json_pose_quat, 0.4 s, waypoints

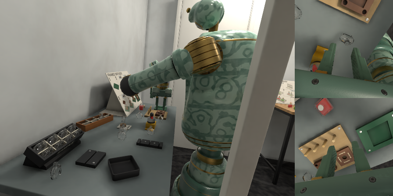R 441 -238 115, -1 0 -100, -1 -100 0, 30. L 311 -65 89, 0 1 -100, -90 -44 0, 30. Base. Camera -20 809 343, 42 -88 -21, -89 -45 8
{"right": {"position": [0.441, -0.238, 0.115], "rotation": [0.001, 1.000, -0.003, -0.003], "gripper": 0.030}, "left": {"position": [0.311, -0.065, 0.089], "rotation": [0.002, -0.847, 0.531, 0.004], "gripper": 0.030}, "base": [0.000, 0.000, 0.000]}

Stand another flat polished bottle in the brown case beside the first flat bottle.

{"left": {"position": [0.304, -0.070, 0.081], "rotation": [-0.002, -0.844, 0.536, 0.005]}}
